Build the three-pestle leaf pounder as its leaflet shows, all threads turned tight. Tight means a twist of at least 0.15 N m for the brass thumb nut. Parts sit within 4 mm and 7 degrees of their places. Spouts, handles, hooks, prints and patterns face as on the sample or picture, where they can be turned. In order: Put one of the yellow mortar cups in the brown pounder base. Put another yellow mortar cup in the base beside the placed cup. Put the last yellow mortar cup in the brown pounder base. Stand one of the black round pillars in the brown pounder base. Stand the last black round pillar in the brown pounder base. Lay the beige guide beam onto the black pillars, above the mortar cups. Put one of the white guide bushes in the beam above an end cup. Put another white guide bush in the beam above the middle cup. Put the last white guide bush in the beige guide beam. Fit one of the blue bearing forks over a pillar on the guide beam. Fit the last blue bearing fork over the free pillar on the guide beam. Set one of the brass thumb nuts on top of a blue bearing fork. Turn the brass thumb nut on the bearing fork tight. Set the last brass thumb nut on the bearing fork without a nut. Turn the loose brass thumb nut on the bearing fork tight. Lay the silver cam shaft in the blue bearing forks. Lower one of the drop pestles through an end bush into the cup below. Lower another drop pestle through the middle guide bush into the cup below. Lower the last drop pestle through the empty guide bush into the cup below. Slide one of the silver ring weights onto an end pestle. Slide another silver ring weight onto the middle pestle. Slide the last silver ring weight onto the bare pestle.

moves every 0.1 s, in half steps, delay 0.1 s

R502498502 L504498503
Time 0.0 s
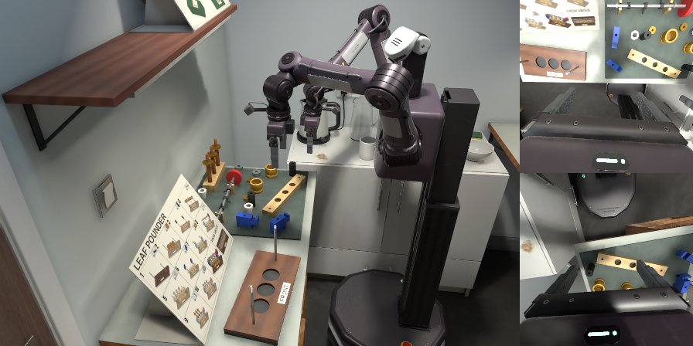C531 R542682603500600500475500403110e602576644 L508650525500600500525500597110e574583487

R502496502 L504496503
R504490501e496492499 L502488500e495490503
R504480501e496480499 L502478500e495480503
R504470501e494470499 L504470503e496470501
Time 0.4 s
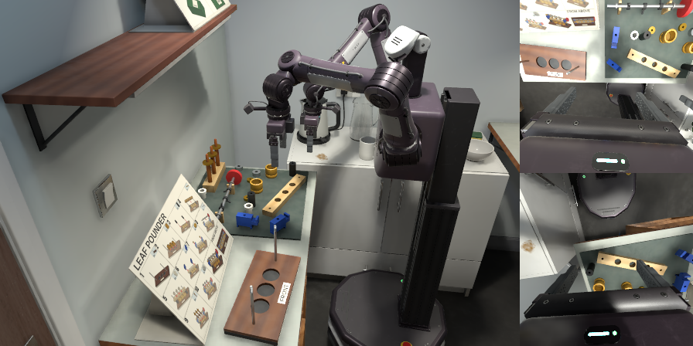C531 R542680603500600500475500403110e602575644 L507649525500600500525500597110e574582487

R504464503e494464497 L504462503e496462501
R502456502e498458498 L504454501e497458506
R502448502e502458498 L504446501e499454510
R502448500e502458500 L504448503e499456510
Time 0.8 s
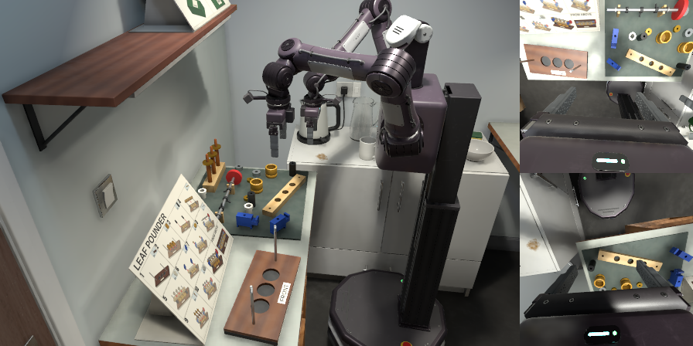C531 R542671603500600500475500403110e602567644 L508640525500600500525500597110e574574487

R504456501e498460500 L504456503e495458505
R504460503e496460499 L502460502e495460503
R502458502e496460499 L502460500e495460503
R502458500e496460499 L504458501e495460503
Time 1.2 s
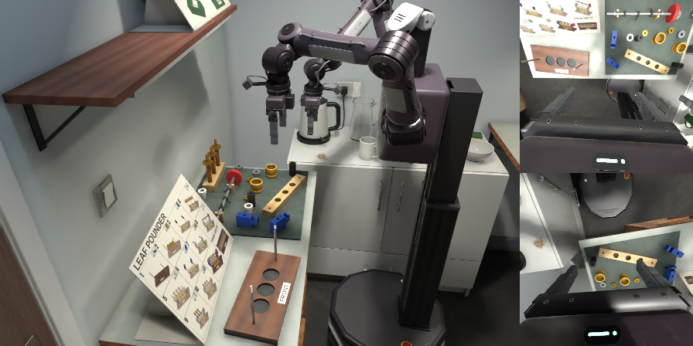C531 R542661603500600500475500403110e603558644 L508630525500600500525500597110e574565488

R504460501e496460499 L504458503e496460501
R504458503e496460499 L504458503e495458503
R504460503e496460499 L504460503e495460503
R502460502e496462497 L504458503e495460503
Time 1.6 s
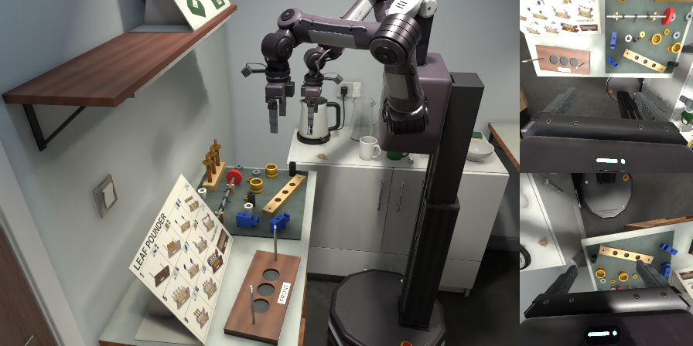C531 R542652603500600500475500403110e603549645 L508621525500600500525500597110e574556488

R502460502e496462497 L504458501e495460503
R504458501e496462499 L504458501e495460503
R504460501e496462499 L504460503e495460503
R504460503e496462497 L504460503e495460503
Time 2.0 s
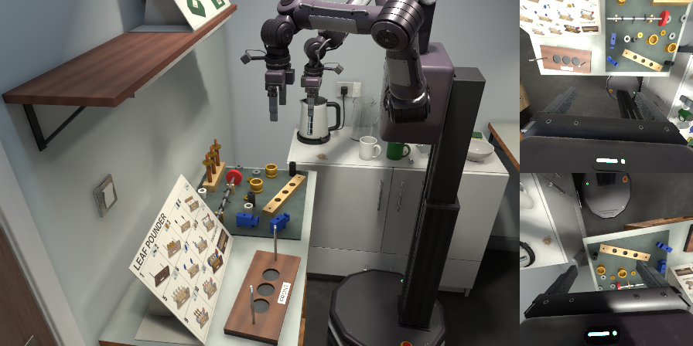C531 R542643602500600500475500403110e603540645 L508612525500600500525500597110e574547488

R504460503e496462497 L504460503e495460503
R504460501e494462497 L504460503e495460503
R502460500e496462499 L504458503e495460503
R502460502e496462499 L504458501e495460503
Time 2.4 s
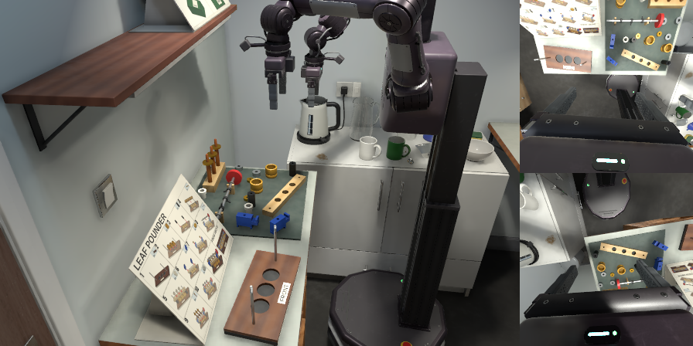C531 R542635602500600500475500403110e603531644 L508603525500600500525500597110e574538488

R504462503e496462499 L502460500e495460503
R504462503e496462499 L504460503e494460503
R504460503e496462497 L504460503e494460503
R504464503e492462497 L504466503e494462499
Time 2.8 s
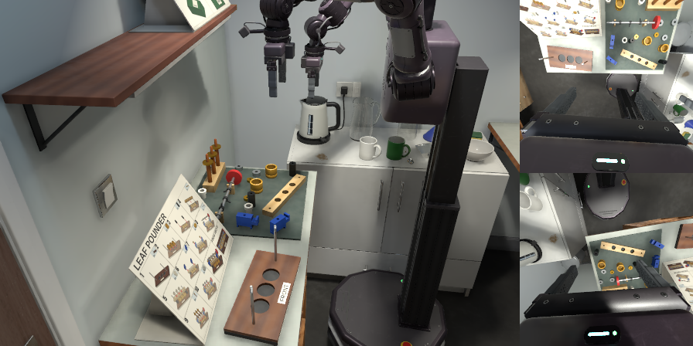C531 R542626603500600500475500403110e603522645 L508594525500600500525500597110e574529488

R504474501e488466496 L504474503e492468497
R502486500e490480499 L504484501e492480499
R502494502
hold
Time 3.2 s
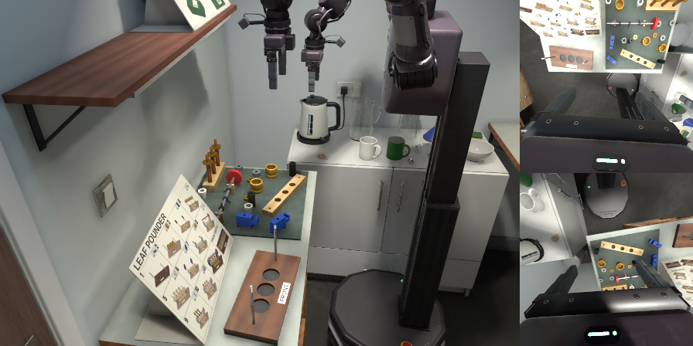C531 R542621602500600500475500403110e602515644 L508590525500600500525500597110e573523487

hold
hold
hold
L504496503 B500501501
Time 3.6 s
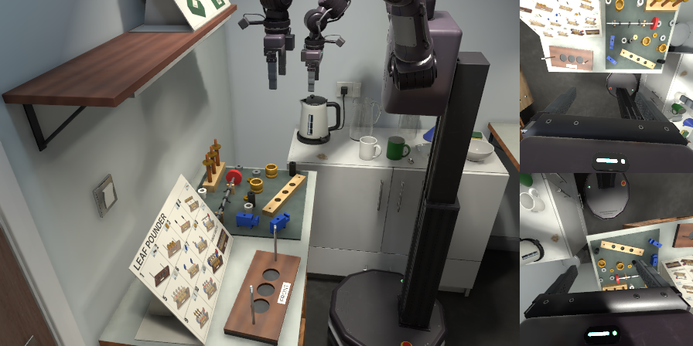C531 R542621603500600500475500403110e602515644 L508590525500600500525500597110e574523487

R504498501 B502507509
B505518524
B508531539
B510541551
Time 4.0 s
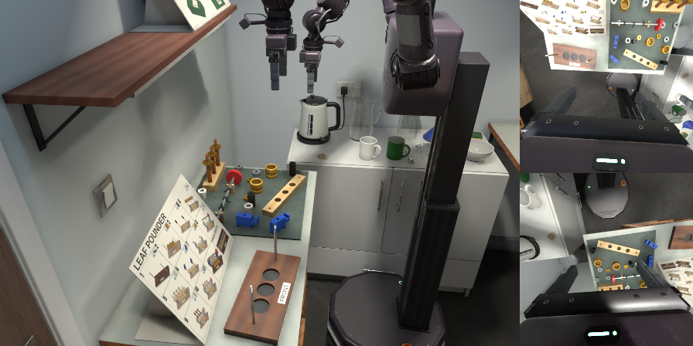C531 R539621596500600499480499402110e598515640 L508589517499600499520501598110e574523482

B512547559
B512549562
B511548560
B510543555
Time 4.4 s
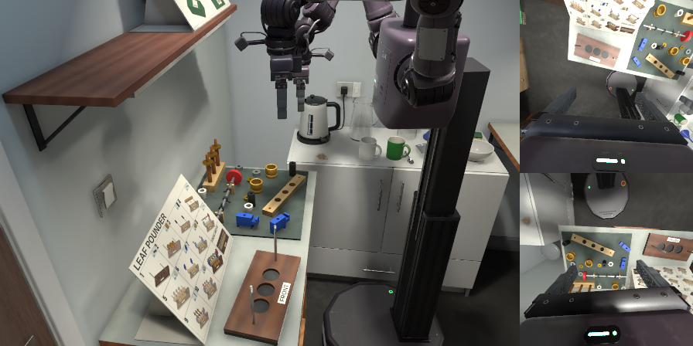C531 R525622556501600501498501400110e577515615 L509591472500600500502500600110e582523455

B509535546
B506525533
B503513517
B503506509
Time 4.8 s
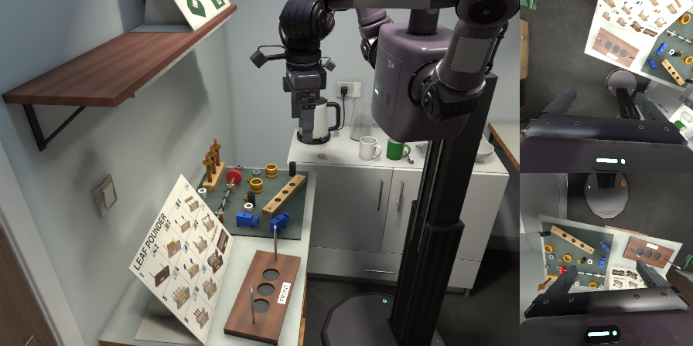C531 R523621531500600501511501401110e565515594 L517590446500600500490500599110e592523435

B508510516
B516521532
B524532548
B529540559
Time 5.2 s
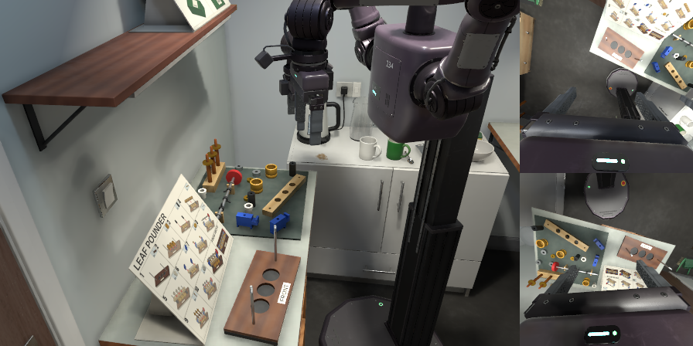C531 R519621522500600499517499402110e558515584 L520588438500600498483502599110e594523428

B531545565
B530545565
B527540559
B523532549
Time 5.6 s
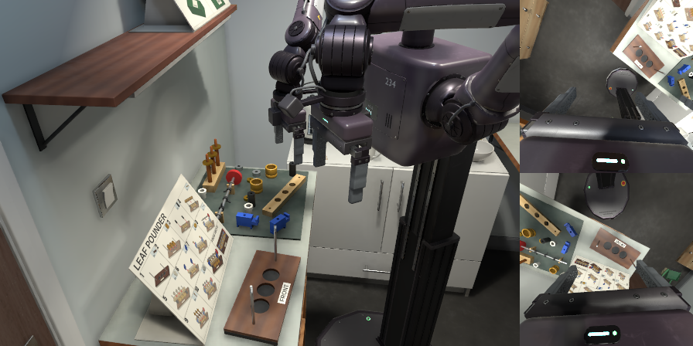C531 R512622475500600501536501407110e539515550 L529591392500600501464499593110e604523405

B516522535
B508511518
hold
hold
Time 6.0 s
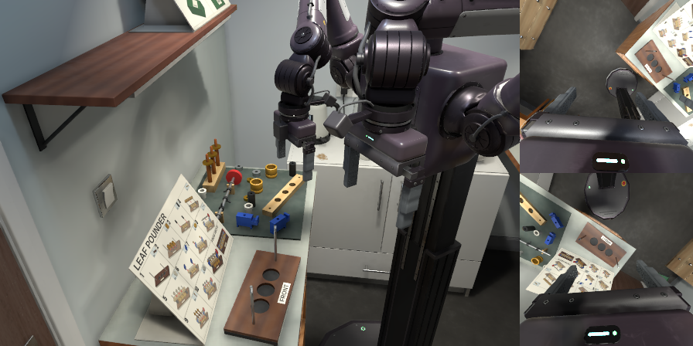C531 R514621460500600500545501411110e531515533 L538590378500600500456500590110e613523393

hold
hold
hold
hold
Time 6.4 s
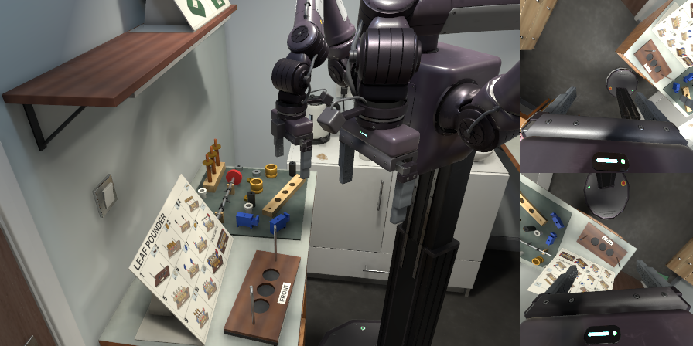C531 R513621462500600500544500410110e531515532 L537589380500600499456501590110e612523393

hold
hold
hold
R499500508500500500463
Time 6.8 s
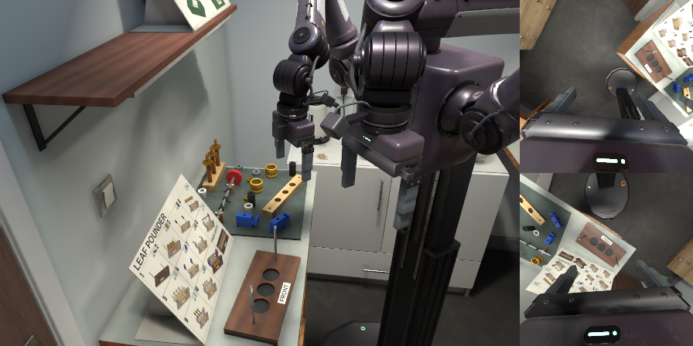C531 R513621460500600500544500410110e531515531 L537590379500600500456500590110e612523393

R496504512500502500500
R493510521500506500500e478508511 L502500500
R484520540500514500500e457518531
R476528557500524500500e445528545
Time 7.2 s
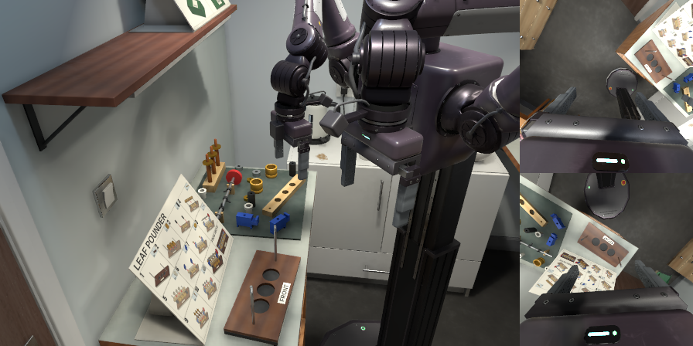C531 R512623464500600500541500409097e529516533 L537590379500600500456500590110e612523393

R473530565500532500500e443534551
R473530567500536500500e443540551
R473530563500538500500e445544551
R474530559500538502500e447550551
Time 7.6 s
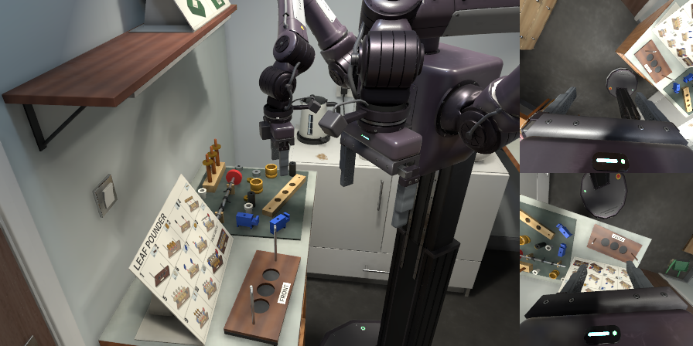C531 R505630477501600500518500402073e517523544 L537590379500600500456500590110e612523393

R474532557500538502500e453554552
R474532557502538500500e456560553
R474532559502538500500e464564554
R472532559500538500500e472562555
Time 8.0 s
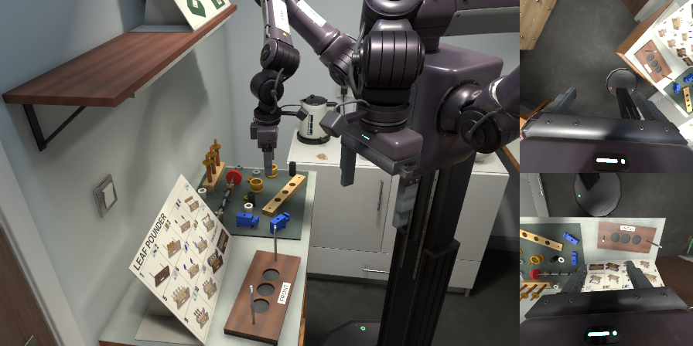C531 R499637489500600500488500401073e507535557 L537590379500600500456500590110e612523393

R472532559500538500500e485552550
R472532559500538502500e491550549
R472532557500538502500e495554550
R470532556502538500500e498550544
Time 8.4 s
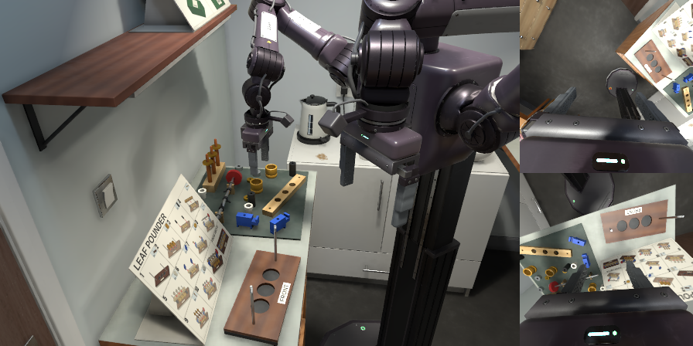C531 R492645502500600499460500408073e503548570 L537590379500600500456500590110e612523393

R470534556502538500500e505538537
R468534554500538500500
R469532552500538502500
R468534554502538502500e509548538
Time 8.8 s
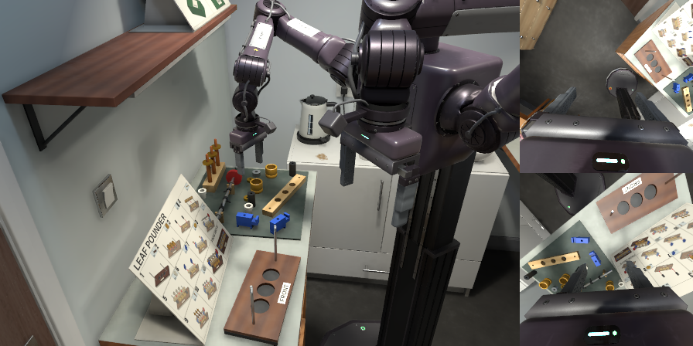C531 R485652514501600500435500424073e505558580 L537590379500600500456500590110e612523393

R468538556500538500500e510554534
R468540554500536500500e512550532
R467540552502536502500e511544526
R465538552502538502500e511538522
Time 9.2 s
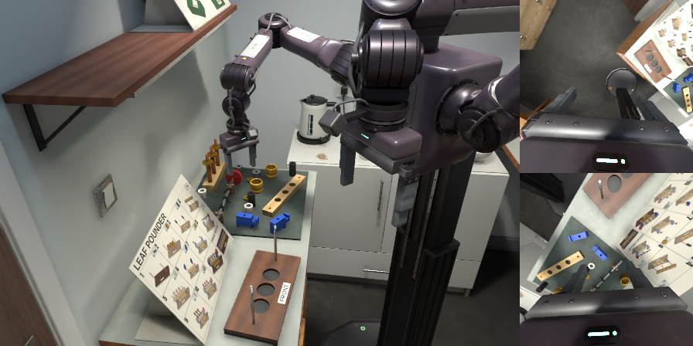C531 R477661526500600500416500446073e508569589 L537590380500600500456500590110e612523393

R463534549500538500500e508530513
R463530549500538500500e508528513
R463532549500538502500e505522507
R463534547502538502500e500516502
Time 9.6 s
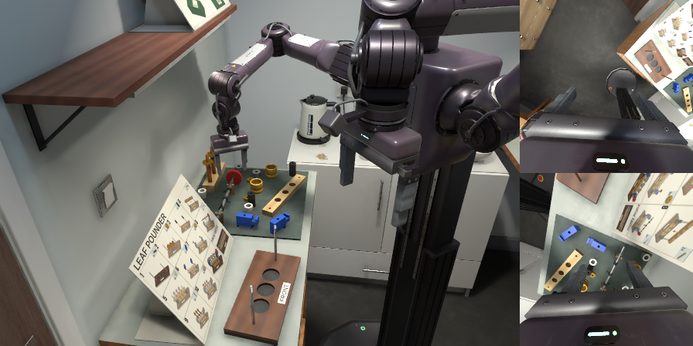C531 R468669537501600500404500473073e511577593 L537590380500600500456500590110e612523393

R460536545502538502500
R458536545500538500500
R454536542500538500500
R454538540500538502500e482514485
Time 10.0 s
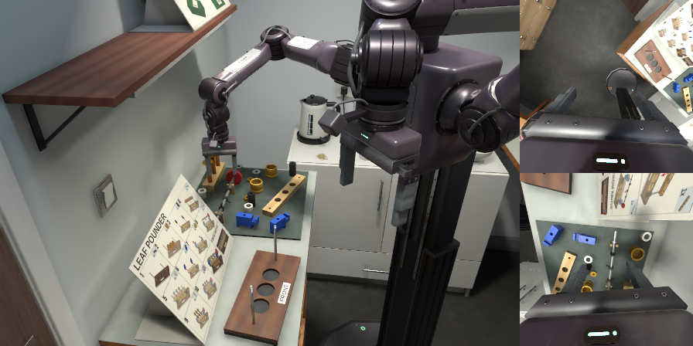C531 R459678548501600500400501502073e510580593 L537590380500600500456500590110e612523393

R453538536500536502500e477512477
R451538534500536502500
R446540527500538502500
R447548521502536500500
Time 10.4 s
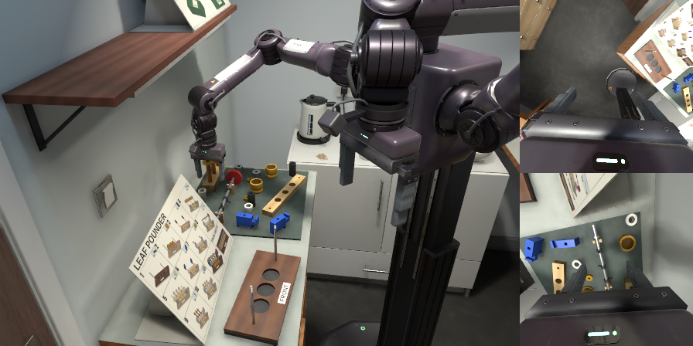C531 R447687556500600500405500530073e506582589 L537590380500600500456500590110e612523393

R448562513502528500500
R455576506500520502500e460548440
R466572501500514502500e467552443
R476562499500508502500e473546446
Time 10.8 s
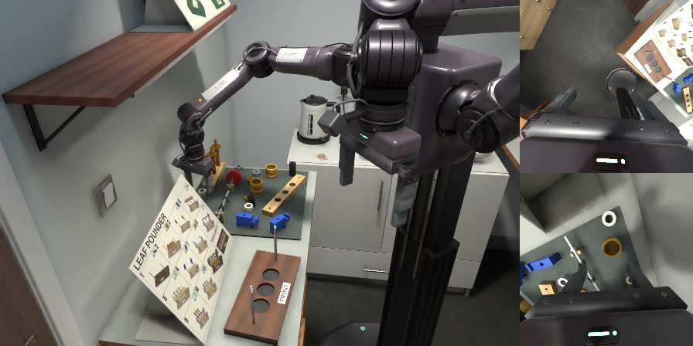C531 R436702558501600500413500549073e497589577 L537590379500600500456500590110e612523393

R484544496500504502500e480538455
R494530497
R498520498
R502512498
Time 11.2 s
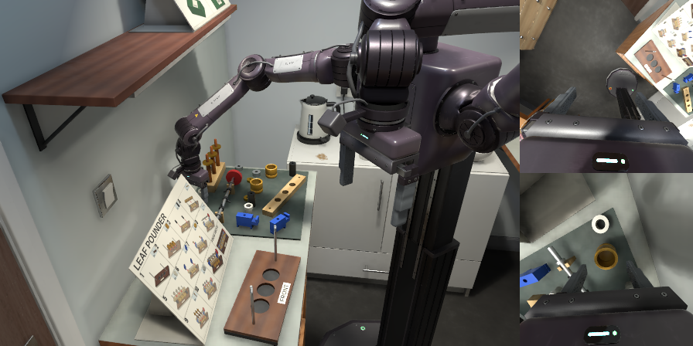C531 R432712558500600500414500552073e493597569 L537590380500600500456500590110e613523393

R502504498
hold
hold
hold
hold
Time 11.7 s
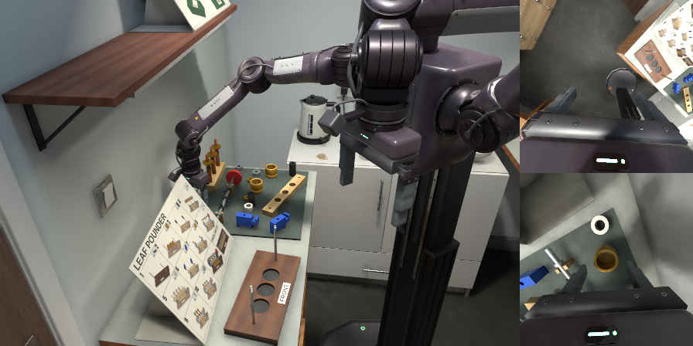C531 R432713558500600500414500551073e493598567 L537590380500600500456500590110e613523393

hold
R506494499
hold
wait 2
R504506499
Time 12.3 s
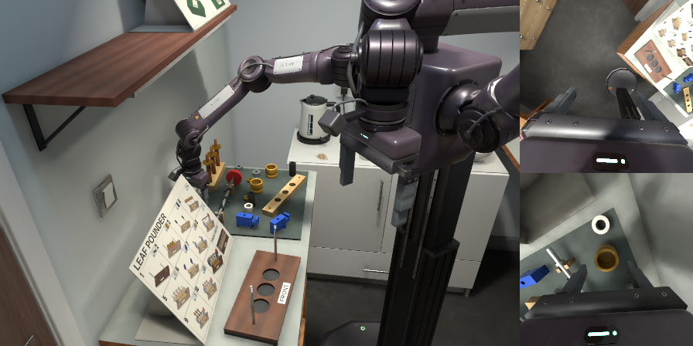C531 R432713558500600500414500551073e493598568 L537590380500600500456500590110e613523393

R505514497
R503524496
R502532498
R504528499
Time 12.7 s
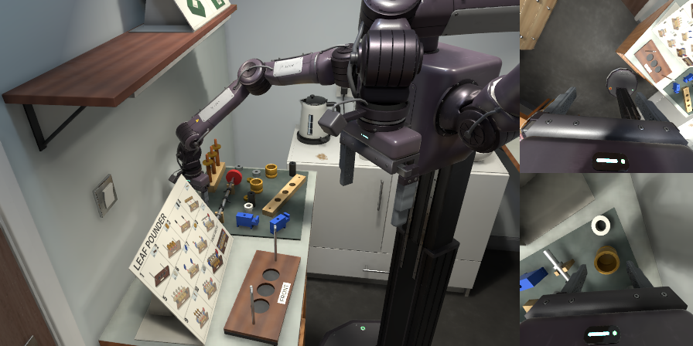C531 R432716557500600500414500551073e493600566 L537590380500600500456500590110e613523393

R504520499
R504512501
R504508499
hold
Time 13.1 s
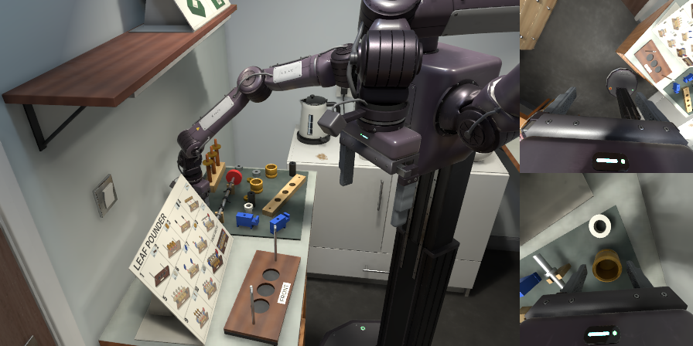C531 R432722557500600500414500551073e492604563 L537590380500600500456500590110e613523393

hold
hold
R504498501500500500474
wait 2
R502496500
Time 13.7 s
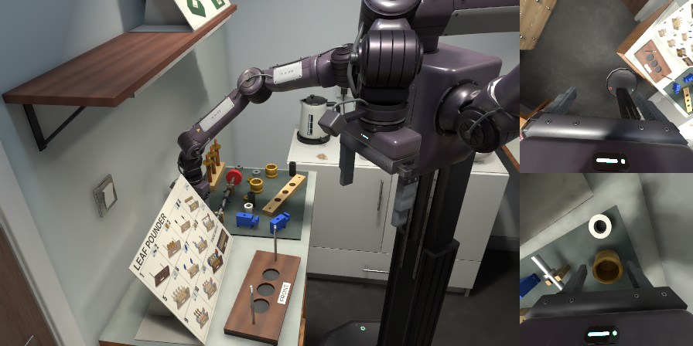C531 R432722557500600500414500551073e492605562 L537590380500600500456500590110e613523393

hold
hold
hold
hold
R504486499
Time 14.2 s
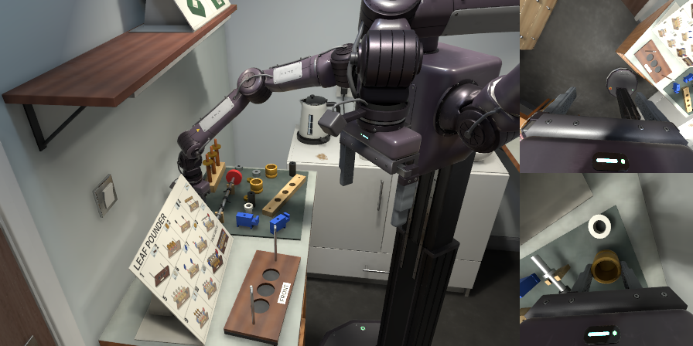C531 R432722557500600500414500551050e492605562 L537590380500600500456500590110e613523393

R506472499
R516450498
R529430498
R544416492500502500500
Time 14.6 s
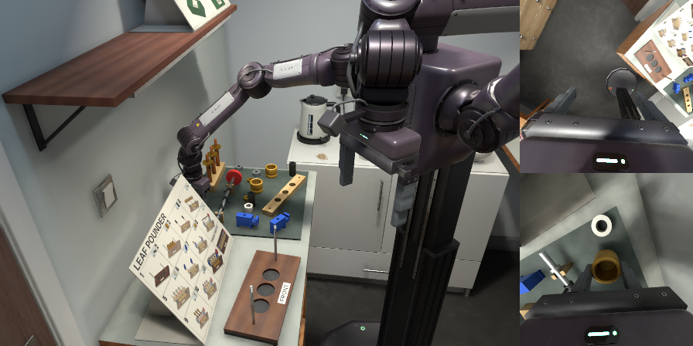C531 R433717557500600500414500551050e493600567 L537590380500600500456500590110e613523393

R553410485
R556406477500504500500
R557412467
R564440448500504498500
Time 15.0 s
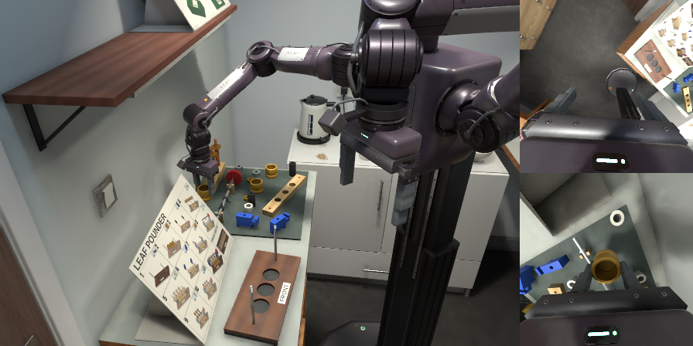C531 R443698554499600500415499553050e501588583 L537590380500600500456500590110e613523393

R570470429500506498500
R570492417500508498500
R565502410500508500500
R557506405500506500500e469500463
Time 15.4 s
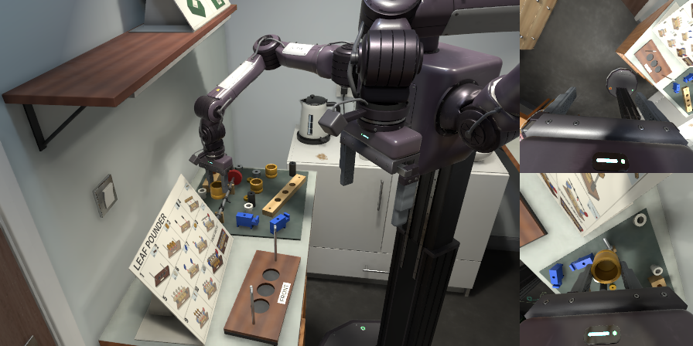C531 R457689540500600500417500556050e504586587 L537590380500600500456500590110e612523393

R553510404500506500500
R549514404500508500500
R548518402498508498500
R542518401498506500500
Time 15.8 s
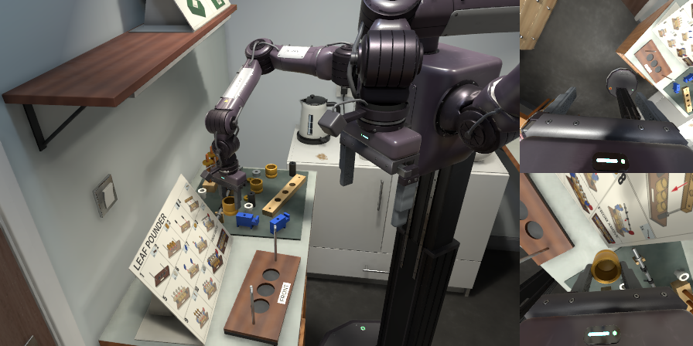C531 R469692519500600501421499561050e497587578 L537590380500600500456500590110e612523393

R540518400500506500500
R538518400500506500500
R536518398500506500500e472522407
R534520400500506500500e479522404
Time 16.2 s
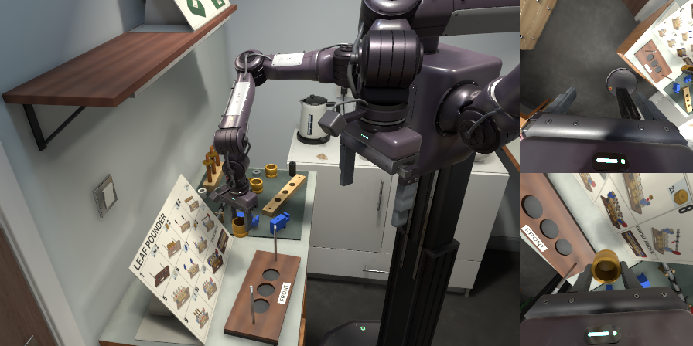C531 R477696497500600500424500565050e489592561 L537590379500600500456500590110e612523393

R532522399498506500500e485522399
R530524399498506502500
R530524401500506502500
R529522405500506500500
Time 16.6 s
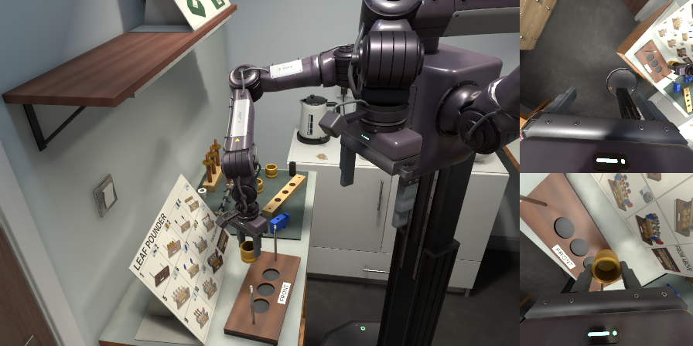C531 R484702474500600500427500568050e486597539 L537590379500600500456500590110e613523393

R524522412500506500500
R520520426
R516516442498504500500
R510514459
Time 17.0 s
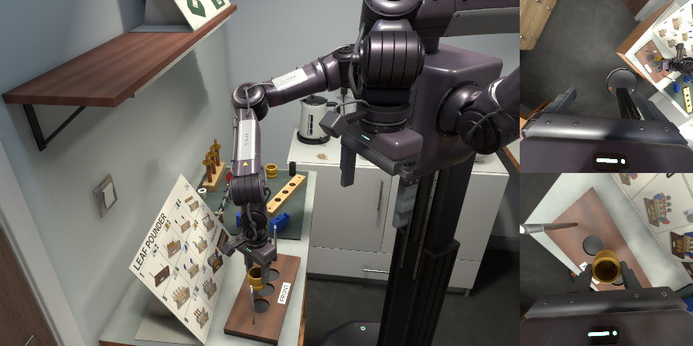C531 R490707454500600501430499571050e489603520 L537590379500600500456500590110e613523393

R507514477
R506512489
R503508494 L501498504
R502504498
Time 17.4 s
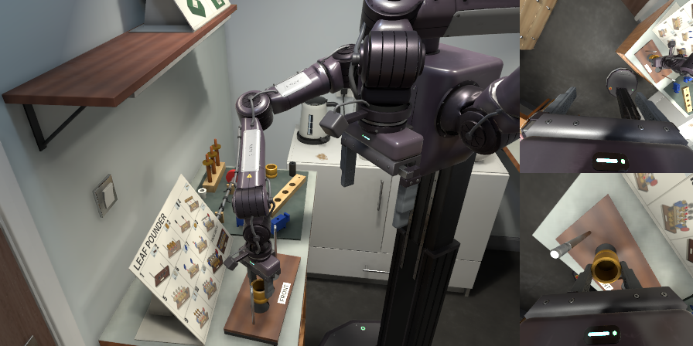C531 R491710447500600500431500572050e492606513 L537590379500600500456500590110e613523393

hold
hold
hold
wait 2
R499500506
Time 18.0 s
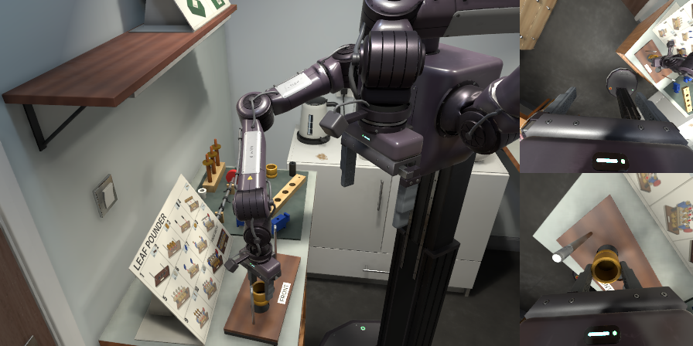C531 R491711447500600500431500572050e493606512 L537590379500600500456500590110e613523393

hold
hold
R501498504
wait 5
R500510502
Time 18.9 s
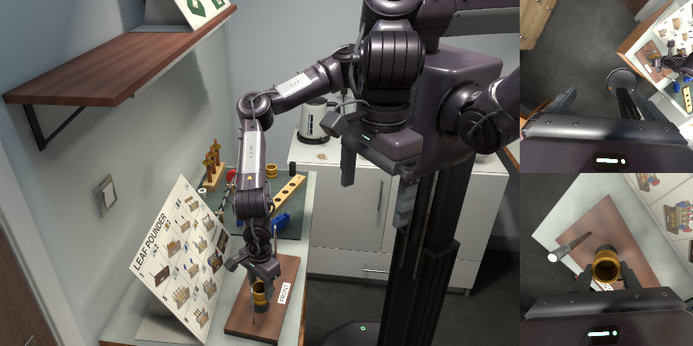C531 R491711447500600500431500572050e492607513 L537590379500600500456500590110e613523393

R498520502500500502500
R500526502
R500524502
R500520502
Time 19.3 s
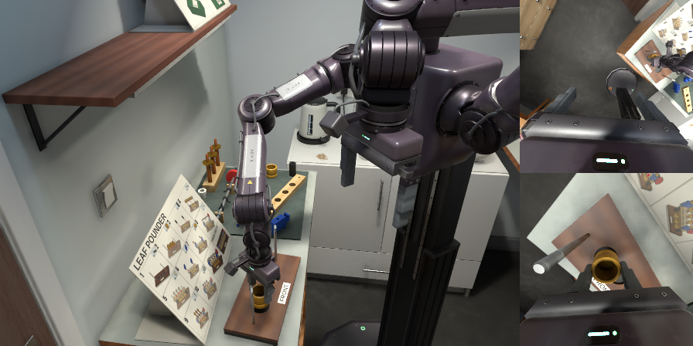C531 R491715447500600500431500572050e494609511 L537590379500600500456500590110e613523393

R502514502
R502512502
R502512502
hold
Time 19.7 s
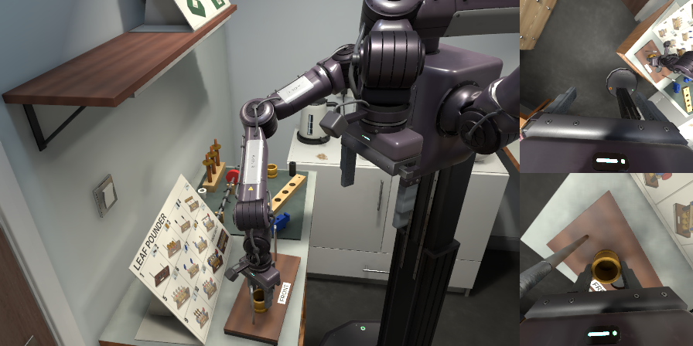C531 R491719447499600500431500572050e495611510 L537590379500600500456500590110e613523393

hold
R501500504500500500513
hold
hold
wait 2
